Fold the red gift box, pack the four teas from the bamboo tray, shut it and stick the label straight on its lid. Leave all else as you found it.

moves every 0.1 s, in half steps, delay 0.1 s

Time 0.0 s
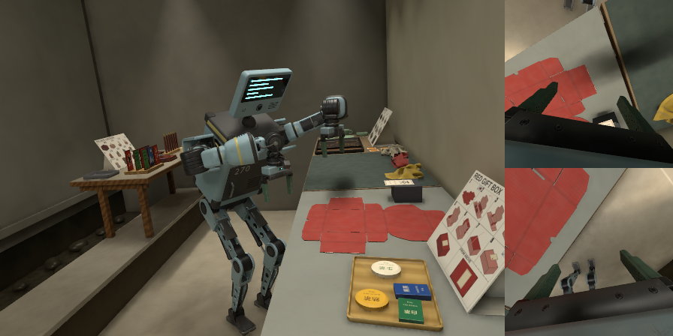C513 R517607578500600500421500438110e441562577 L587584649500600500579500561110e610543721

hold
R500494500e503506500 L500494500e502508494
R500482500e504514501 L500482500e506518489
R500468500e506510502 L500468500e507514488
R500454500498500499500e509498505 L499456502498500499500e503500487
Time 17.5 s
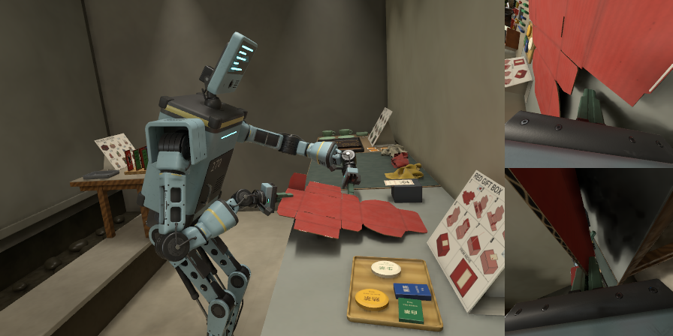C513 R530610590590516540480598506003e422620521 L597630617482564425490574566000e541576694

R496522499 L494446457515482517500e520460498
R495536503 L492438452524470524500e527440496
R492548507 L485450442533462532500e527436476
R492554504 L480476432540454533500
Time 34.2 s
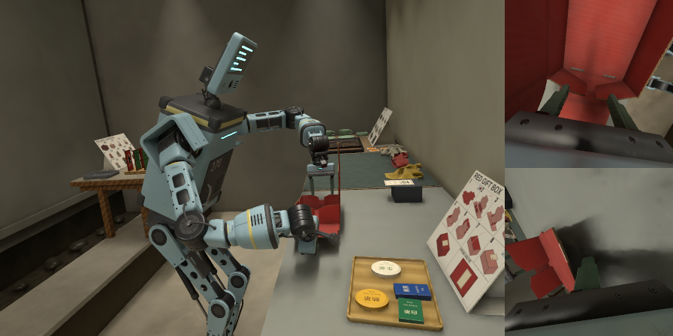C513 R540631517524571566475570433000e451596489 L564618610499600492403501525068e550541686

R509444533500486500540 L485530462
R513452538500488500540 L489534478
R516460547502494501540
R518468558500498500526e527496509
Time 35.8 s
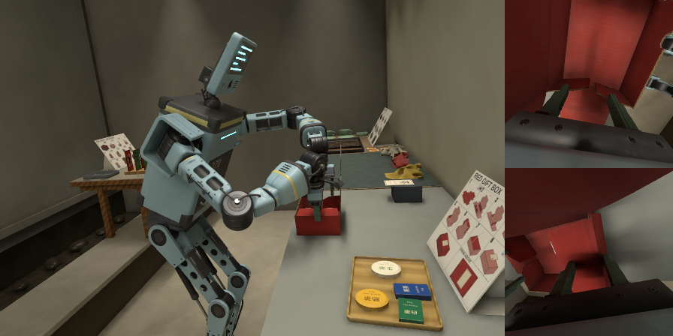C513 R550620553506597522476523406051e484588503 L563618602501600499403501526070e551540676

R503556505477500507500e519492518
R500562503492500504500
R500556500499500502460
R498540493502500501460
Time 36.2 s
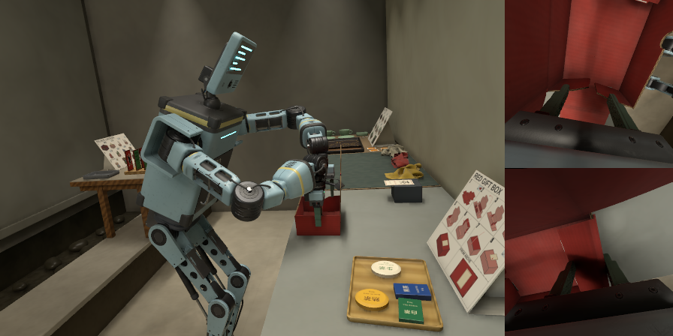C513 R550628553500600499475499403052e490584507 L563618602501600499403501526070e551540676

R498524490504500501460
R504498501499500502490 L506502499500500500500
R506496505496500502490
R503498503497500500490 L503504500
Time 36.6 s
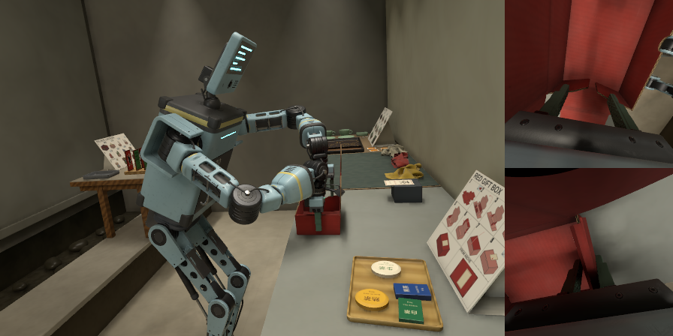C513 R550632552500600500476500403026e488586507 L563617602501600499403501525072e551540676

R498502499499502502490
R498504499499502502490
R498504499496502502491
R498502499496500502493
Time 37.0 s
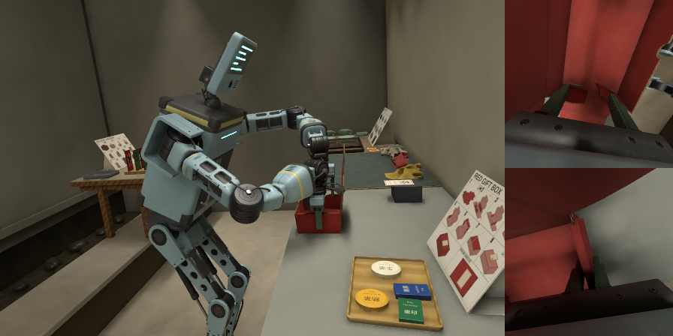C513 R550631553501600500476500403015e489586507 L563617602501600499403501525071e551540676

R500502500499500502494
R501502498499502502495
L496514502
L493530505502502501500
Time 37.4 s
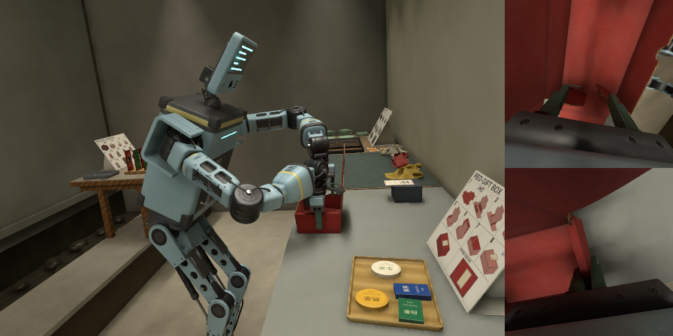C513 R550632553501600499476500403009e489586507 L563617602500600499403501525071e551540676

L492536507
hold
hold
hold
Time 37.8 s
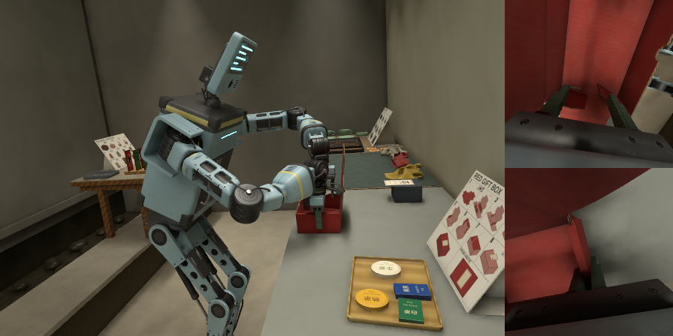C513 R550632553501600500477500403009e489585507 L563619602499600499403499526070e551541675

R501500496499504502540
R500500497499504502540
R500500497499504502540
R503500500499502502540
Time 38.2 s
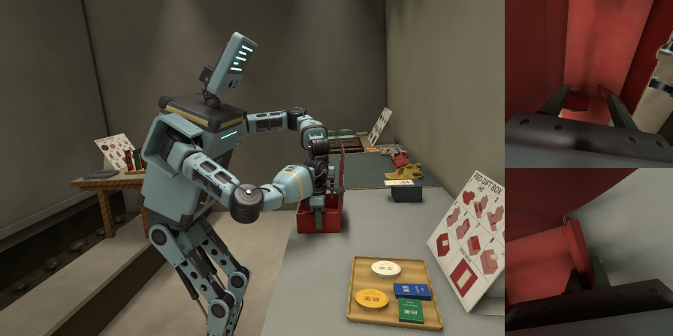C513 R550632553500600499476499403024e489586507 L562619602499600500403499526071e551541675

R502500501499502502540
R502500501500500500537
hold
R500502500
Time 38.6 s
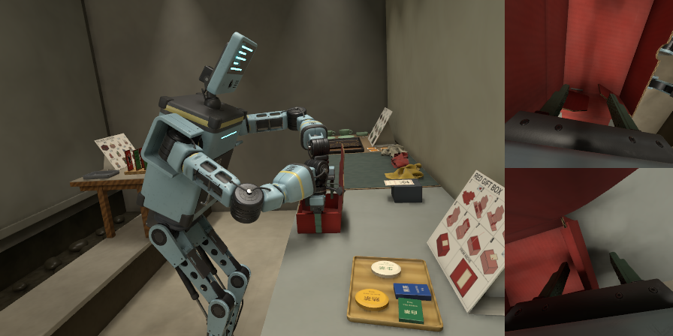C513 R550631553500600499475499403082e489585508 L562619602499600500403499526071e551541675

R500500500500500500480
R500464500
R502408501e524442480
R500380497504500498500e526402459
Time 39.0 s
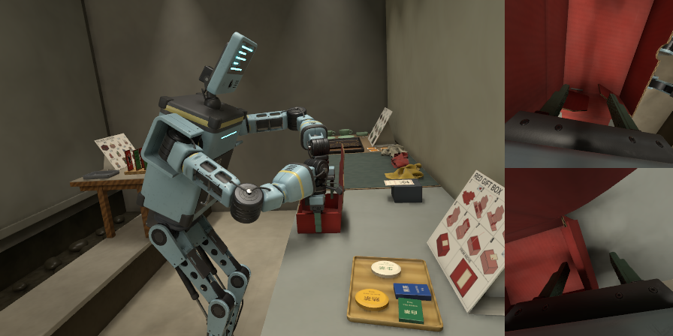C513 R550629552500600499475499403070e489584507 L562619602499600500403499526071e551541675

R497380485511500499500e509402448
R489414463532500495500e463452431
R481458438558500488500e406508409
R476486419572500484500e371534408
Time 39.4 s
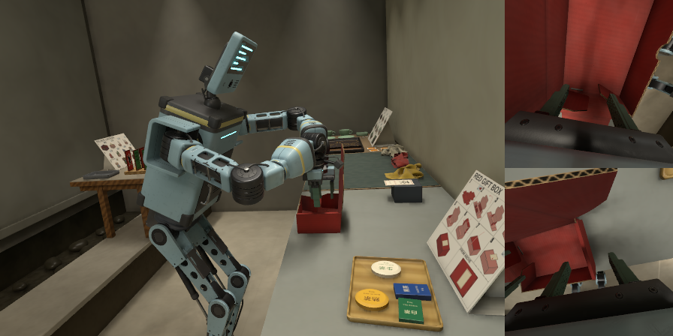C513 R549605549503599510475511404070e489568496 L562619602499600500403499526071e551541675

R475492413576500482500
R481514425565502483500
R485556442546502488500e420550487
R492594465526502493500e454554506
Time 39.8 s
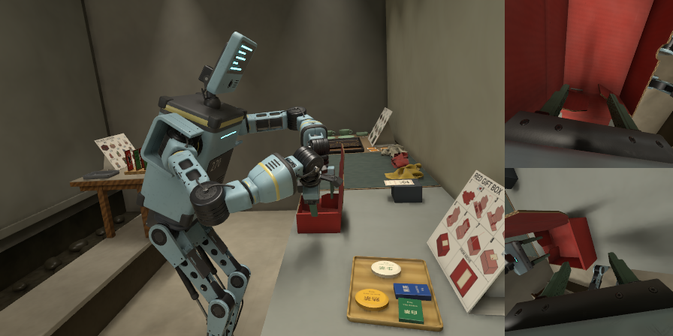C513 R544604532515580558480560423070e463575480 L562619602499600500403499526071e551541675

R497620487e476550517
R504596514503500500500e498538522
R513544541
R516504554
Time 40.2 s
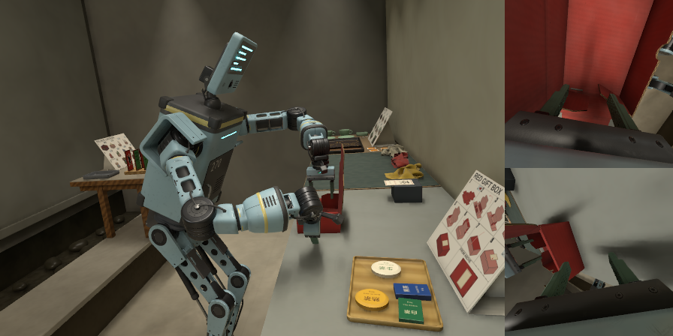C513 R543625528517571568481570431070e457586483 L562619602499600500403499526071e551541675

R513488551
R512478543
R511470537
R509466536
